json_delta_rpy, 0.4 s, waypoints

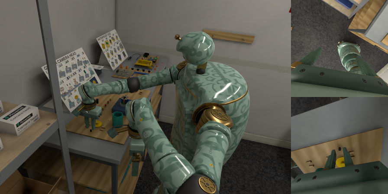R 575 -47 904, 0 -1 -100, 96 -29 0, 23. L 341 271 1021, 0 0 -100, -1 -100 0, 110. Base. Camera 359 801 1586, -5 -87 -50, -100 2 8

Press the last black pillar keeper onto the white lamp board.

{"right": {"position": {"x": -0.2, "y": -1.1, "z": -9.0}, "rotation": {"roll": 0.2, "pitch": -0.4, "yaw": 0.0}}, "left": {"position": {"x": -0.2, "y": -0.2, "z": -0.4}, "rotation": {"roll": 0.2, "pitch": 0.2, "yaw": 0.5}}, "base": {"forward": 0.3, "left": -0.1, "turn_left": 0.0}}
